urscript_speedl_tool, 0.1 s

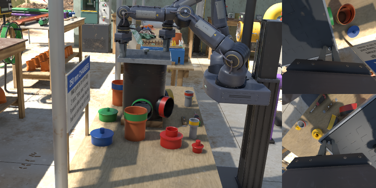R 168 349 2011, 0 100 0, -62 0 -79, 17. L -82 348 1791, 0 100 0, -44 1 -90, 17. Base. Camera 1420, 1 30 95, 100 -4 0

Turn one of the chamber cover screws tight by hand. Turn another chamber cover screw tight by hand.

speedl(in_tool([0.000, 0.000, 0.000, 0.00, 0.00, 0.00]), a=5) # right
rq_move(215) # right
speedl(in_tool([0.000, 0.000, 0.000, 0.00, 0.00, 0.00]), a=5) # left
rq_move(215) # left
set_base([0.000, 0.000, 0.00])
